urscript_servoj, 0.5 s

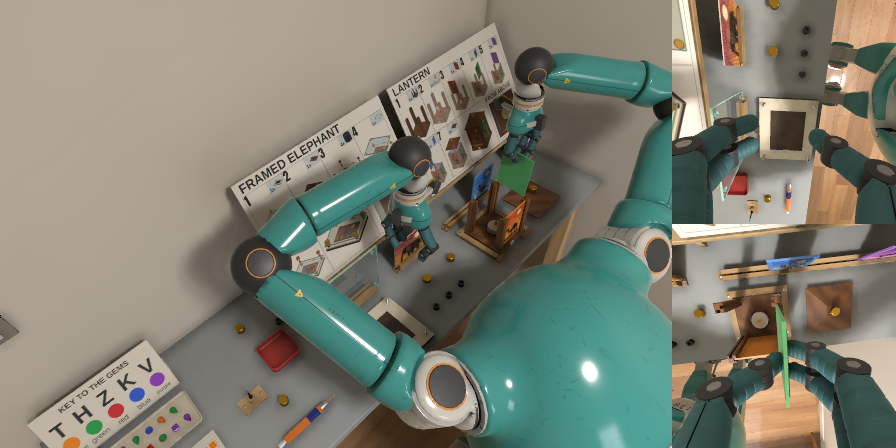R joints -9 121 70 112 -58 105 -43, 380 -318 238, 1 -5 -100, 4 -100 6, 0, tips 0 -7 144, 12 8 146, -12 8 146. L joints 145 58 -71 118 -54 95 -79, 342 49 236, 1 -1 -100, -100 -10 -1, 45, tips 0 31 145, 12 -31 146, -12 -31 147. Torso joints 352. Base. Camera -117 454 975, 60 -32 -73, -58 -81 -12
servoj([-0.1551, 2.1038, 1.2187, 1.9498, -1.0186, 1.8381, -0.7546]) # right
rq_move(255) # right
set_thumb([0.000, -0.007, 0.144]) # right
set_index([0.012, 0.008, 0.146]) # right
set_middle([-0.012, 0.008, 0.146]) # right
servoj([2.5348, 1.0092, -1.2337, 2.0578, -0.9500, 1.6555, -1.3714]) # left
rq_move(163) # left
set_thumb([0.000, 0.031, 0.145]) # left
set_index([0.012, -0.031, 0.146]) # left
set_middle([-0.012, -0.031, 0.147]) # left
set_torso([0.352])
set_base([0.000, 0.000, 0.0000])

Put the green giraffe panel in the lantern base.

servoj([-0.1578, 2.1046, 1.2134, 1.9641, -1.0280, 1.8382, -0.8009]) # right
set_thumb([0.000, 0.021, 0.125]) # right
set_index([0.012, -0.018, 0.131]) # right
set_middle([-0.012, -0.018, 0.131]) # right
set_middle([-0.012, -0.032, 0.146]) # left
set_base([0.000, 0.000, 0.0001])
